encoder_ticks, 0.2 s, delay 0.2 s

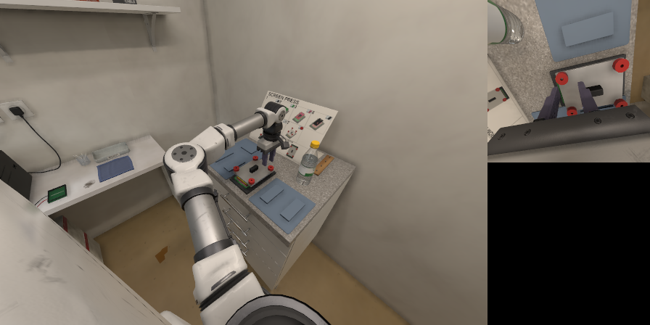R joints -61 101 90 81 80 92 91, 793 203 99, 1 1 -100, -94 35 -1, 35. Torso joints 625. Base. Camera 245 40 557, 68 36 -64, 46 -89 0
1352,3196,3069,2969,2956,3091,3081,35,625,0,0,2048

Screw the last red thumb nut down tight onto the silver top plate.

1313,3215,3081,2981,2932,3078,2543,35,623,0,0,2048
